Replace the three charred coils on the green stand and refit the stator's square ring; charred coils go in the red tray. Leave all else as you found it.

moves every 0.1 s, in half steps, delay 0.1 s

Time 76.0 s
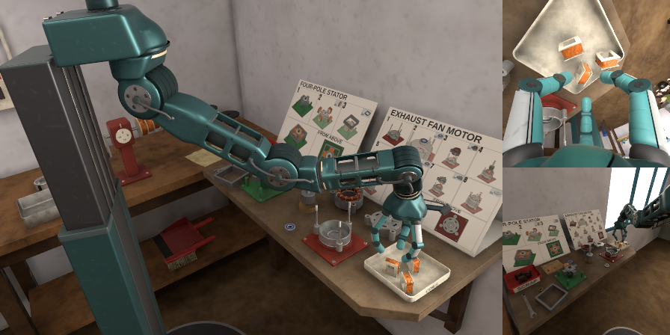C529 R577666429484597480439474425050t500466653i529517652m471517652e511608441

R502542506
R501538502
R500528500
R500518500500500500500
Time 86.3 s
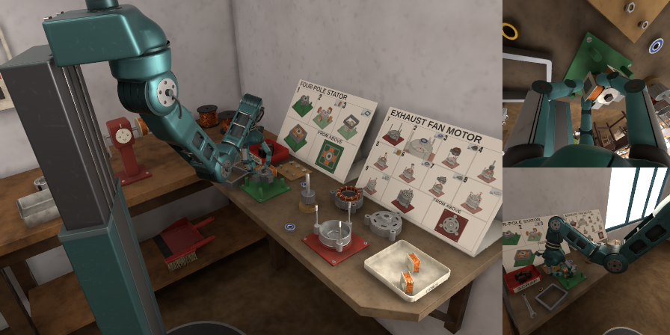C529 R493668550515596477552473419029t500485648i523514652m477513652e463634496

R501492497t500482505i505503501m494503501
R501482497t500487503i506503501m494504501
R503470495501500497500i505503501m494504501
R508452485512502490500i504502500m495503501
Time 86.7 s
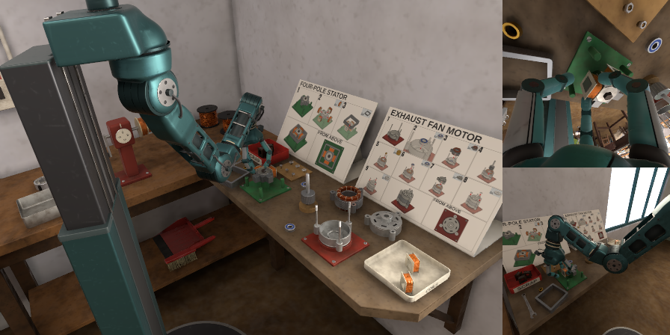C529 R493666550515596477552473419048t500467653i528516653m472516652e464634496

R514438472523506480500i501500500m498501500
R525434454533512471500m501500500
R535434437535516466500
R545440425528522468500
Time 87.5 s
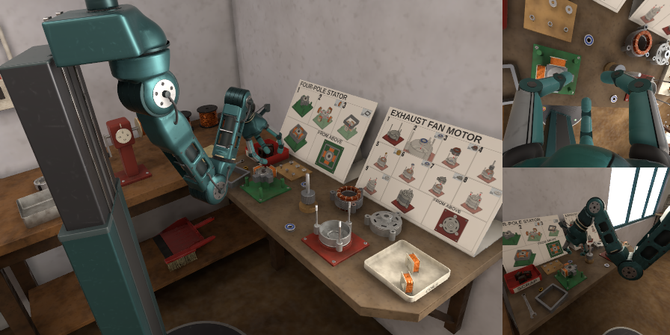C529 R508643525546589501521490403052t500466653i530517653m470517653e460643476

R571484398506546498500
R572492395506550506500
R575496392507552508500
R575500392512552505500
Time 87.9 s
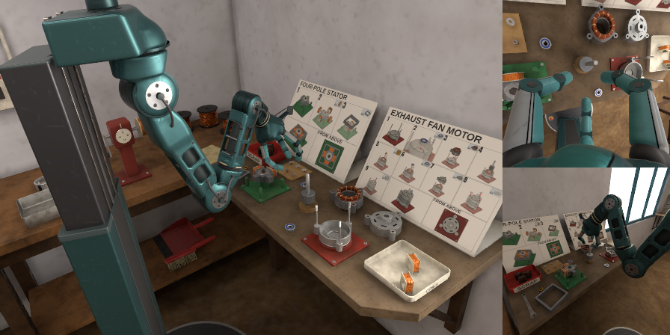C529 R521640506545589493492496400052t500466653i530517653m470517653e464643472

R573500393518550496500
R570500390524550488500
R570500390527550481500
R570502390529548478500
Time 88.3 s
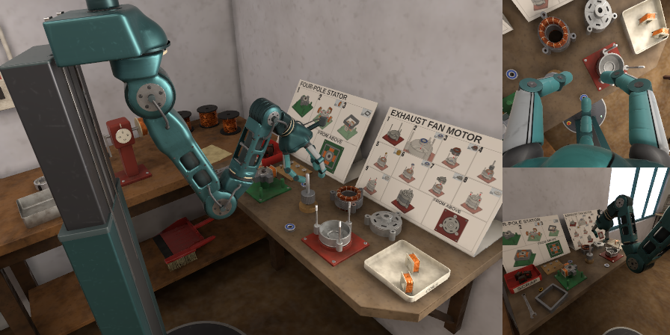C529 R538640480542590489453512413051t500466653i530517653m470517653e466643461

R573502391529548478500
R573502391531546480500
R573504391531544480500
R573510391532542482500
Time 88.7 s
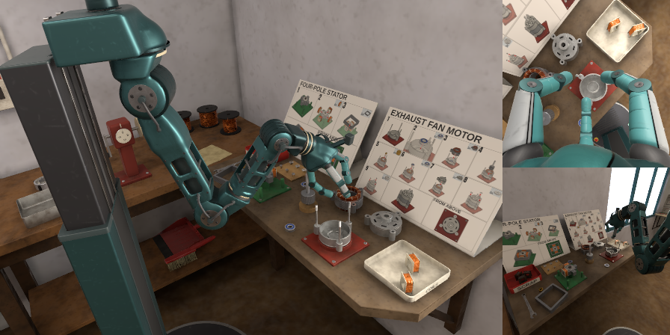C529 R553640457552585493430537439051t500466653i530517653m471517653e465644453

R571514394532540482500
R570524396530536482500
R565534402527534485500
R560544410525530488500
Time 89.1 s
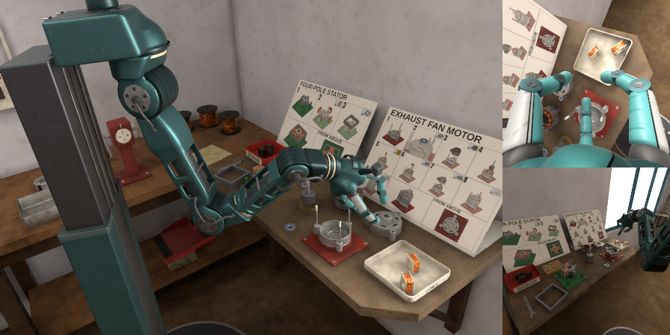C529 R568644435560580496423556470051t500466653i530517653m471517653e467643447

R553552422522524489500
R547560435518520490500
R538566446516518491500
R526562462513514494500
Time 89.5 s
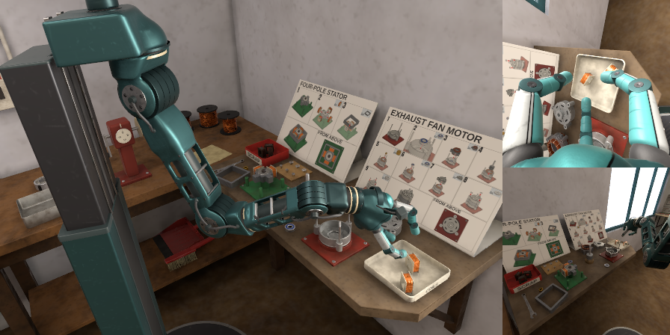C529 R578653420564577498424564490051t500466653i530517653m471517653e469641444

R516552478509510495500
R508536491505506496500
R501524497
hold
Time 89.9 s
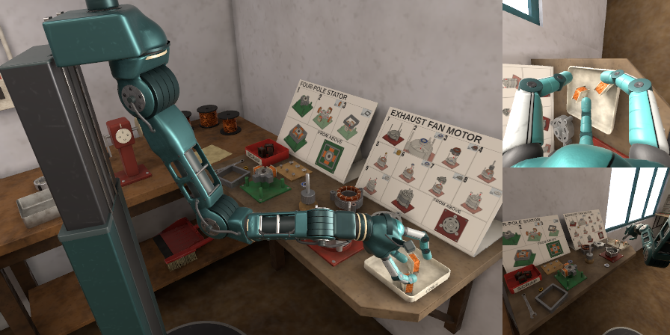C529 R582664414567574498426567501051t500466653i530517653m471517653e470641442

R501504502
hold
hold
R500514500501502502500
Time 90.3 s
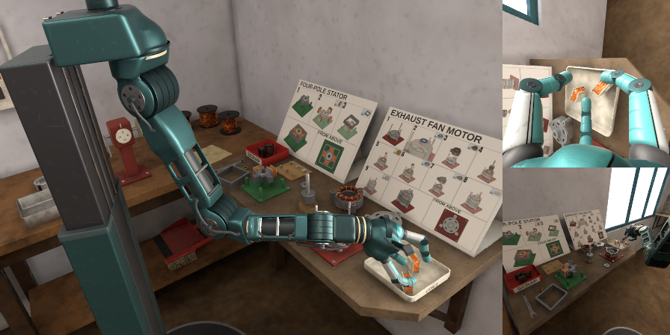C529 R582665414567574498426567501051t500466653i530517653m471517653e470641443

R500528500
R500534500
R500530500
R500522500
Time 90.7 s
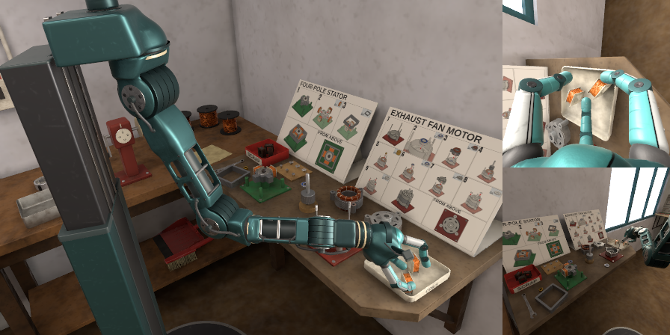C529 R582671414566575498425566502051t500466653i530517653m471517653e470641443

R500514500
hold
hold
R500500500
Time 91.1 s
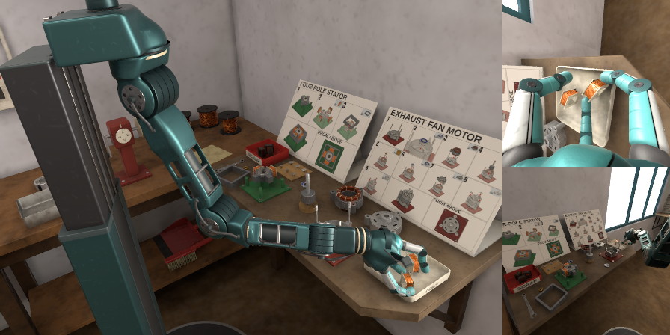C529 R582673414566575498425567502051t500466653i530517653m471517653e470641443

hold
Rt500504500i497498500m503498500
Rt500506500i492496500m505497500
Rt500506500i495497500
Rt500506500i495497500m505497500
Rt500501499i498499499m502499499
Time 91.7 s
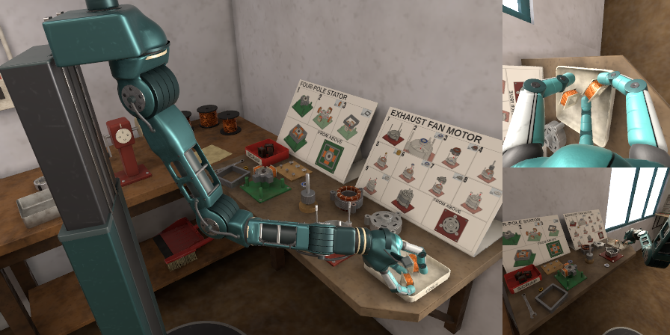C529 R582673414566575498425566502041t500473653i525514653m474515653e470641443

Rt500505497i491495496m508495496
Rt500510495i484491492m516491492
Rt500516493i477487488m523487488
Rt500516493i472484484m528484485
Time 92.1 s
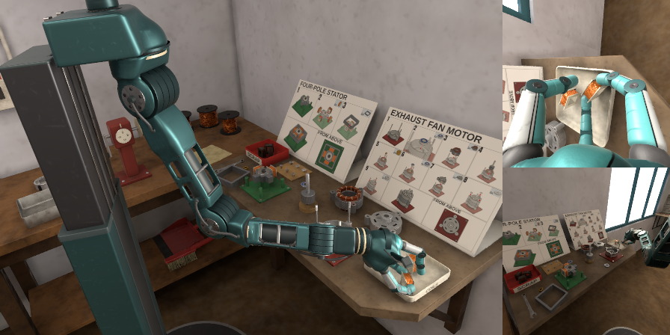C529 R582673414566575498425566502034t500479650i523513652m476514652e470641443

Rt500510495m527484485
Rt500502500i475486487m525486487
Rt500495503i479488489m521488490
R500496500t500493504i482489492m518490492
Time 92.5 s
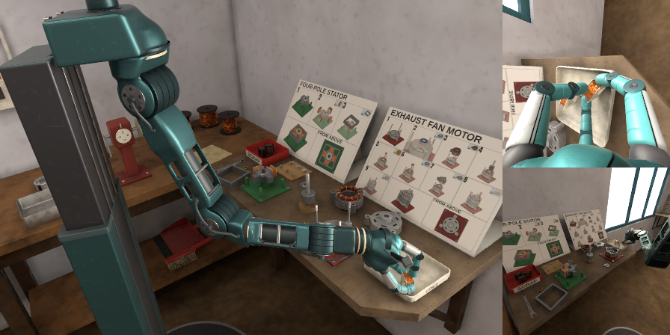C529 R582673414566575498425566502023t500494643i523513652m476514651e470641443

R500484500t500493503i484491493m516491493
R499466503499498498500t500495502i486492494m514492494
R496436508495494497500
R490412514491488497500t500499500i484491493m515491493
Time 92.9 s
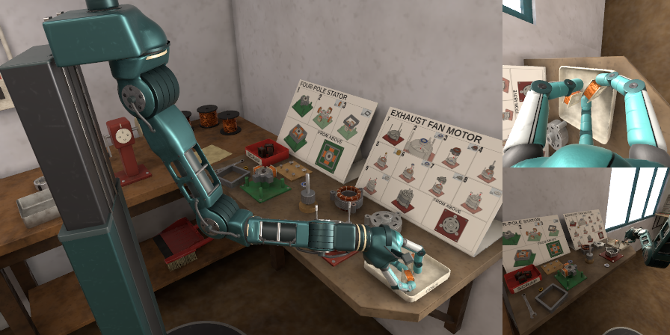C529 R582668415567574498426567501030t500485648i523513652m476514652e470641443

R481402527488482495500t500501499i483490492m517490492
R472406538486478496500t500502499i482490492
R467414548484476497500t500503499i481489491m519489491
R465424555484472497500t500503499i480489490
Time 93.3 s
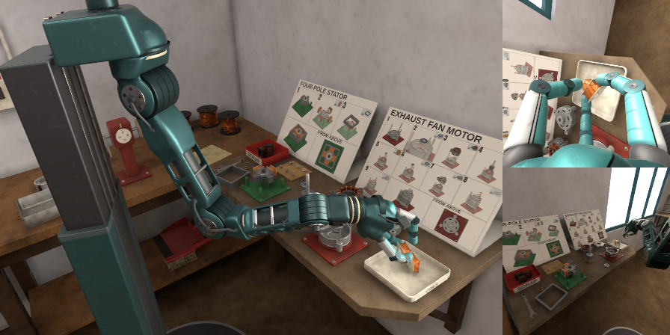C529 R577648421569572500429569485029t500486647i523513652m476514652e468642444

R460436561485470499500
R458446566487470498500t500500501i482489491
R451458572487468498500t500499501i483490492m517490492
R448468580485464499500t500498501m517490493
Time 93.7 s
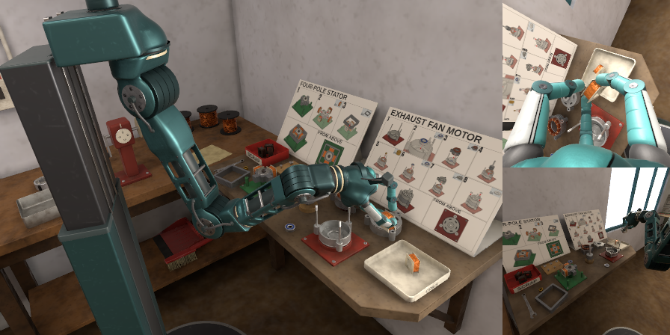C529 R569635434570571506435567464028t500488647i523513652m476514652e466643445

R445480585485460500500t500498500i485491493m515491493
R444488587488458502500t500497501i486492494m514492494
R440494595489452504500
R436498602489446506500t500500501i484491493m516491493
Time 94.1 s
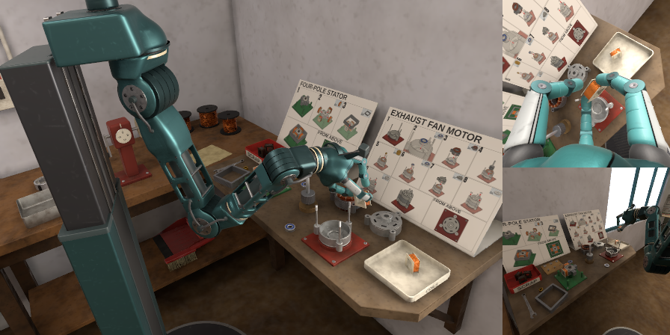C529 R558631449567572516447563443029t500485648i523513652m476514652e463644447

R433500605490442509500t500501500
R431500606493440511500t500502499
R433500605496438514500t500500499
R433498605500436515500t500499500i485491494m515491494
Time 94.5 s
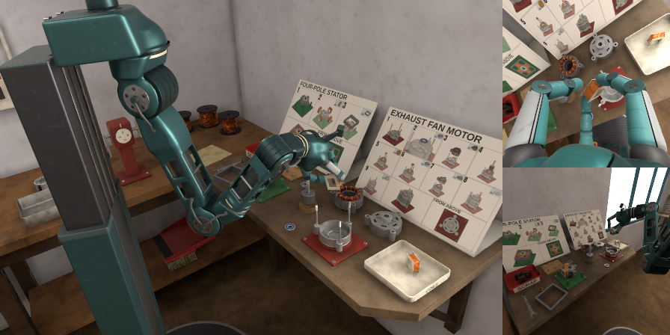C529 R542631474551578537474554420029t500486648i523513652m476514652e465644450

R435500605504436518500
R436502604504438520500t500501500i484491493m516491493
R440508601506442519500t500501500
R440516596508444518500
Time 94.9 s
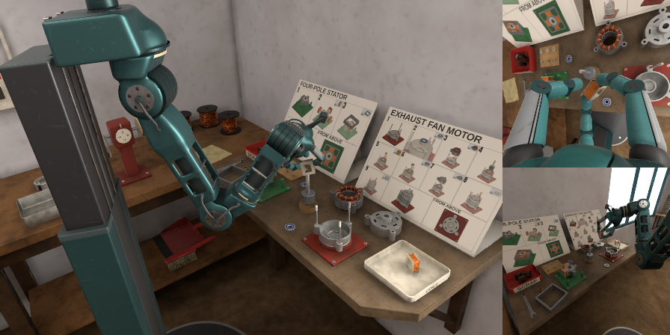C529 R529632494524582552501554416030t500485648i523513652m476514652e470642453

R444528589507450517500t500499500
R450538581507456517500i485492493m515491493
R456550573507460515500i486492494m514492494
R462560565506462513500i486492493
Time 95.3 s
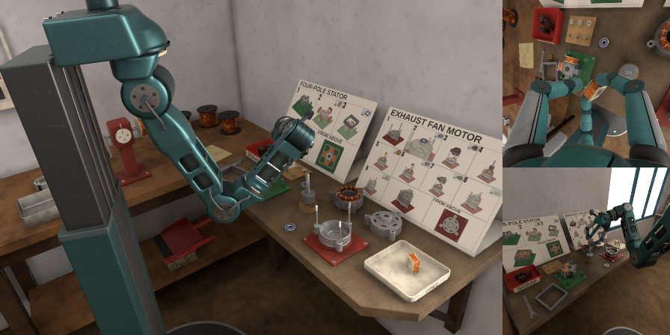C529 R516639514491580559525559424030t500485648i523513652m476514652e472641460

R465572555506466513500i484491493m516491493
R471582547506470513500t500501500
R479584534506476511500i483490492m517490492
R488576521504482507500
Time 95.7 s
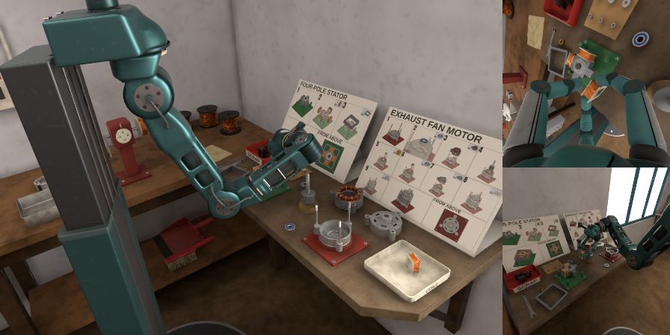C529 R509652525471576558536565433030t500485648i523513652m476514652e471641464

R493554513i484491493m516491493
R494532508500496500500
R494516506t500499500i485491493m515491493
R495506506
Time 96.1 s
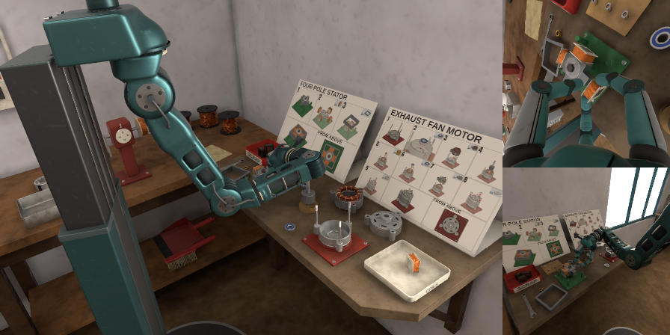C529 R506665528464574556540567437029t500486648i523513652m476514652e471641465

Ri486492494m515492494
R501500502i485491493
Rt500501500i484491493m516491493
R500498500m517490493
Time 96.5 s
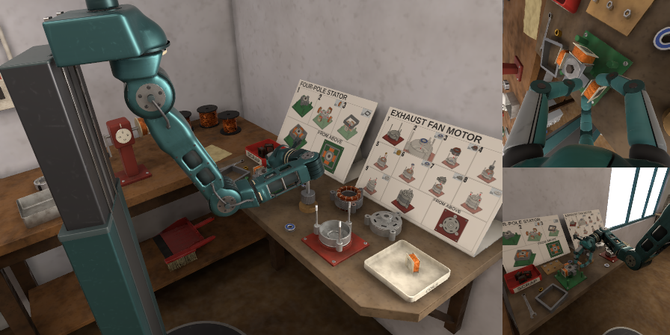C529 R506665529464574556540567437030t500485648i523513652m476514652e471641465

R500498500
R497500505497502499500m516491493
R497502509496502499500t500499500i485491493
R495500510496500499500m515491493
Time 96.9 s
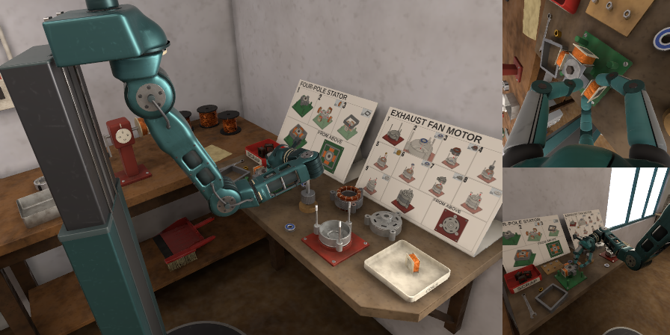C529 R505665530465575555540566436029t500485648i523513652m476514652e471641466

R493498511i486492494m514492494
R490500516
R489500518i485491493m516491493
R490500516t500501500i484491493
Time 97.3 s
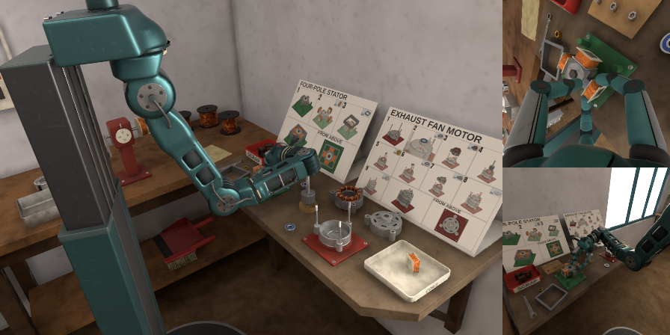C529 R504665533465576554540565435030t500485648i523513652m476514652e470641467

R493500511
R496500508
R499498503
Rt500499500i485491493
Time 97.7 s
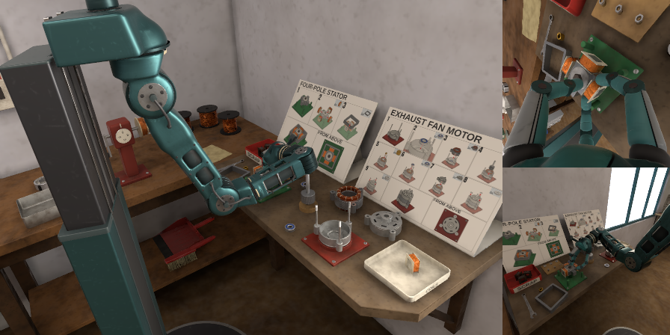C529 R503665535465576555540565435029t500486648i523513652m476514652e469642467

Ri486492493m515491493
Ri486492494m514492494
R501500502t500495502i491495496m510494496
R499500503t500488504i500500499m502499499
R499498503t500483504i506503500m496502500
R500496500i506504500m495503500
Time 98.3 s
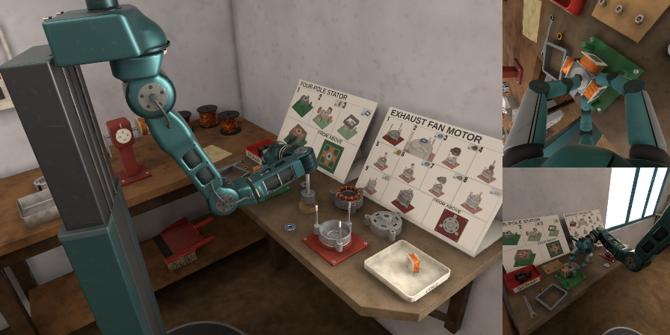C529 R502665535465576555540565435037t500476651i524514652m475515652e469642467

R500486500i506503501
R503472497501500497500i503501500
R510456486504502492500i501500500
R521446472506506486500
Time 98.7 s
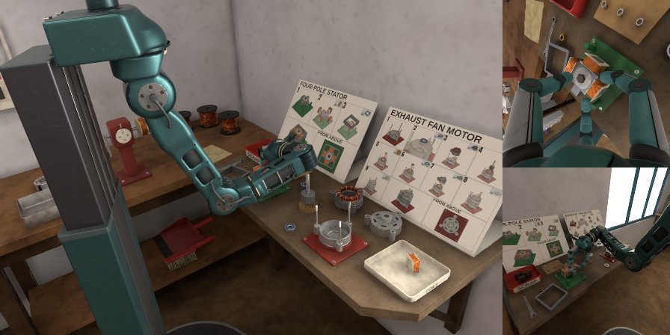C529 R503661534466576555541565436051t500467652i530517652m470517652e470641467

R537440451511510474500m501500500
R550436434513512460500
R559440422512516450500
R565448419508518445500
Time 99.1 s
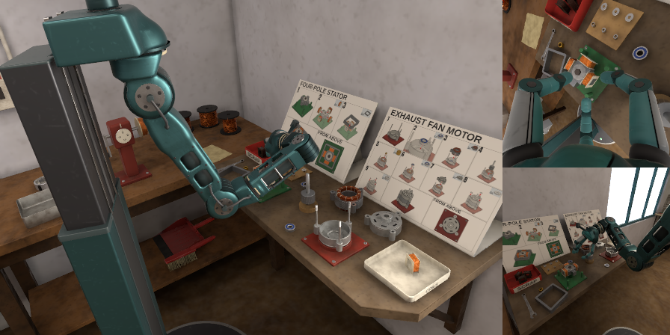C529 R511650525484577562548561437051t500467652i530517652m470517652e470642463

R568456416505518442500
R569464413499518437500
R571474413493520437500
R573484412489522438500
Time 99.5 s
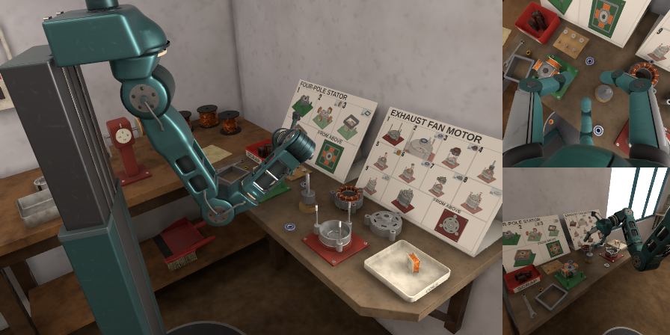C529 R528639505530571563562535430051t500467652i530517652m471517652e467643455

R577492411484520442500
R576498409479520448500
R578500408476520457500
R579502410474518464500
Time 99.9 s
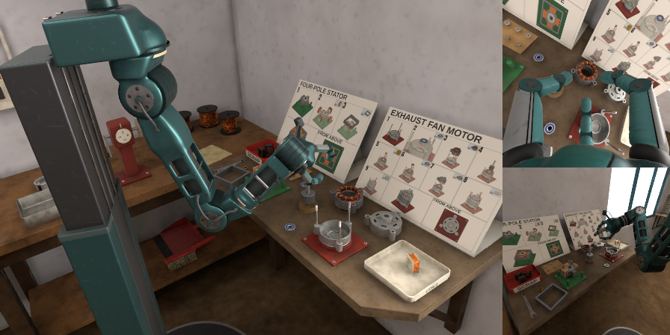C529 R545637485565559548559501419051t500467652i530517652m471517652e466643451

R580504410471516474500
R580508410472516484500
R579514410472512492500
R577522413475510500500
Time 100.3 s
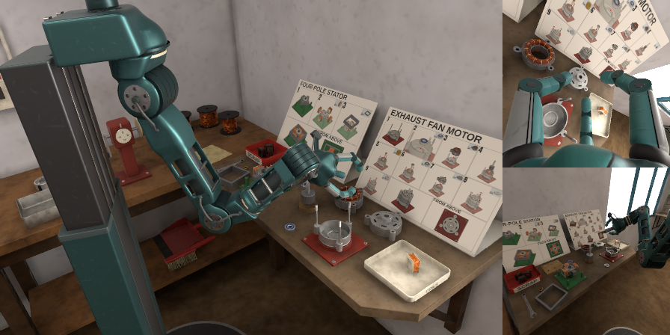C529 R562638466579554529548476416051t500467652i530517652m471517652e474640447

R576532415477508507500
R575540418481506512500
R571550421484504516500
R567558426486504517500
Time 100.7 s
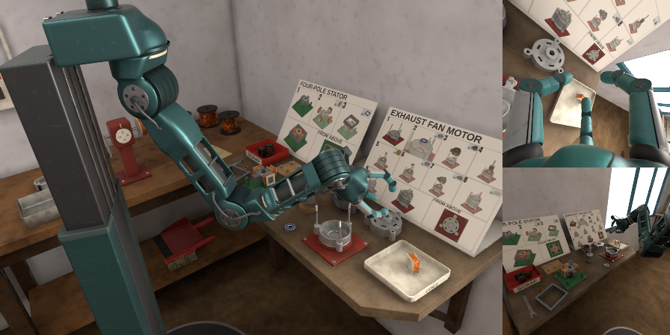C529 R578645447577562517546465418051t500467652i530517652m471517652e487632440

R560566433489502518500
R553568441493502517500
R535558459494500514500
R520544477497500511500
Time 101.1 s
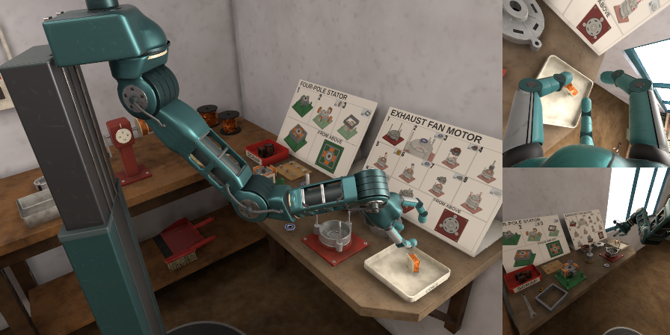C529 R588658434570570512549465420051t500467652i530517652m471517652e496624435

R510528491
R503518497499502503500
hold
R501504502
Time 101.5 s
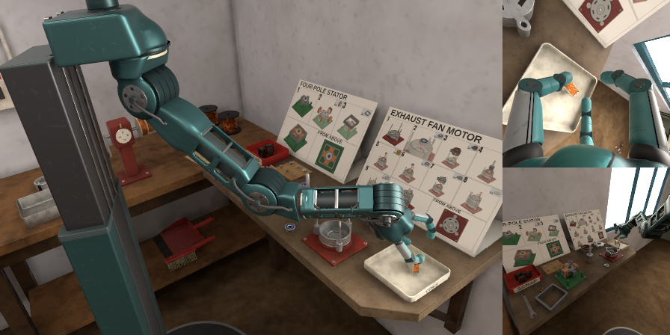C529 R591665431566574511551466421051t500467652i530517652m471517652e500619434

hold
hold
R498514501
R497530499500504500500
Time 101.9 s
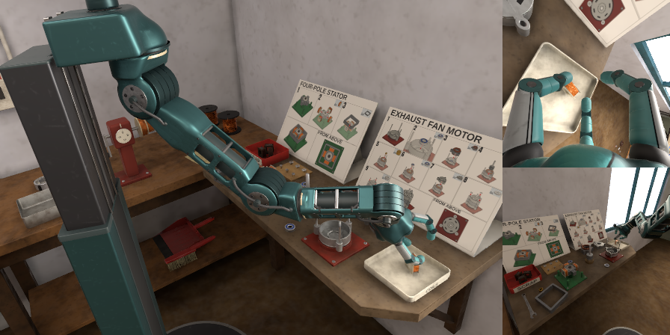C529 R591665431566574511551466421051t500467652i530517652m471517652e500619434

R497536499
R498532501
R500524500
R500516500
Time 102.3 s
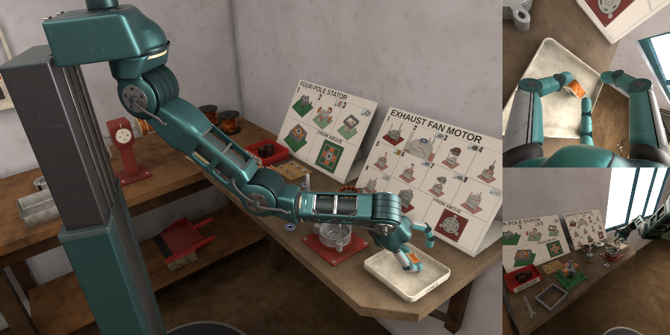C529 R591672431566574510549466420051t500467652i530517652m471517652e499620434

hold
hold
hold
R500500500t500505500i496498500m504498500
Ri492495500
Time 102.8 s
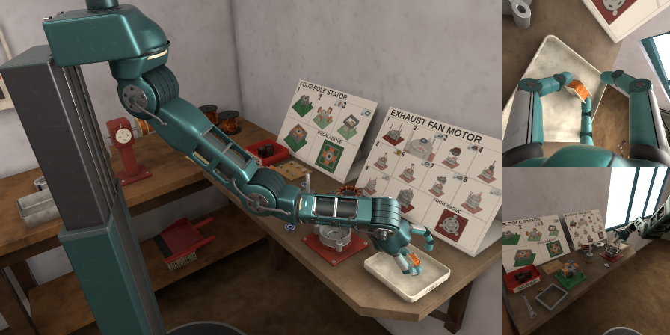C529 R591674431566574510549466420051t500467652i530517652m471517652e500620434

Rt500505500i496498500m504498500
Rt500505500i496498500m504498500
Rt500501500i499500500m501499500
Rt500510496i487493495m513492495
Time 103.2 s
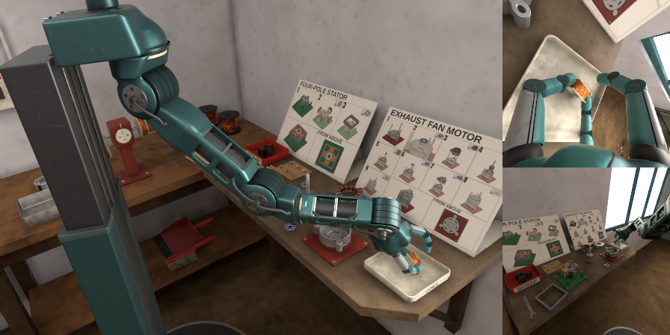C529 R591674431566574510549466420040t500472653i524514652m474515653e500620434

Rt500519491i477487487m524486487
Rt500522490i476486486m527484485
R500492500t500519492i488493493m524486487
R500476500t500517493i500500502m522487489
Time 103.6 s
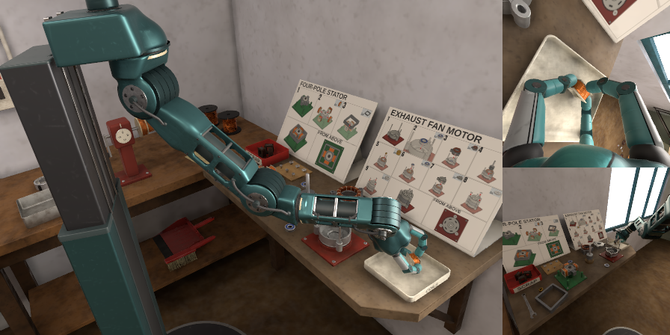C529 R591674431566574510549466420023t500474652i505503642m476514652e500620434

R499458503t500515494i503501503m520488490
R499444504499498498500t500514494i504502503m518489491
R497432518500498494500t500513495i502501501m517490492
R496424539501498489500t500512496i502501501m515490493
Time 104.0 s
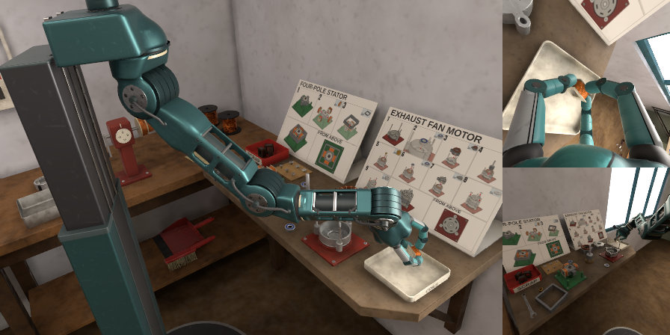C529 R591664432567573510549466420025t500474652i507504645m476514652e499621435

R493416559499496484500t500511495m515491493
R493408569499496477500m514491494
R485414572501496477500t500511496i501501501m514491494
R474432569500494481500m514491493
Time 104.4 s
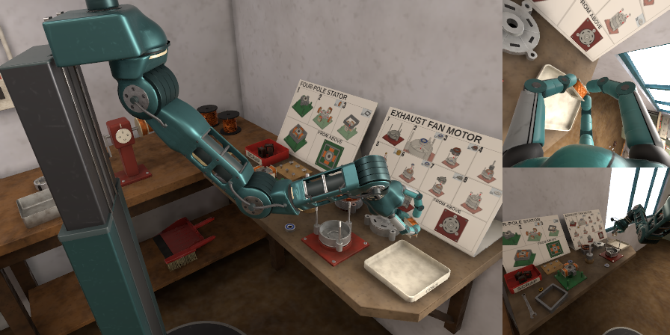C529 R590646444576564511546459421026t500473652i508505646m476514652e494627441

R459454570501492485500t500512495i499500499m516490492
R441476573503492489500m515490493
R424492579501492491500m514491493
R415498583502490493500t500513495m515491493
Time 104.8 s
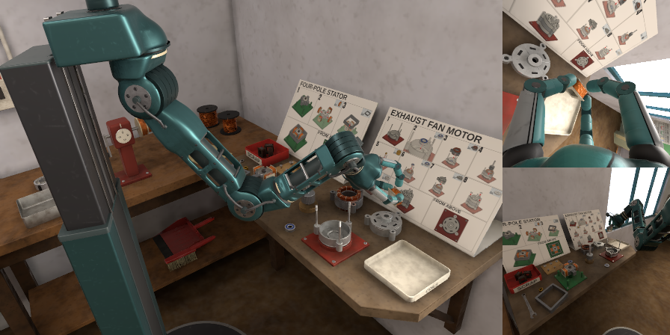C529 R580637459581556516546455423026t500473652i508505645m476514651e485635448

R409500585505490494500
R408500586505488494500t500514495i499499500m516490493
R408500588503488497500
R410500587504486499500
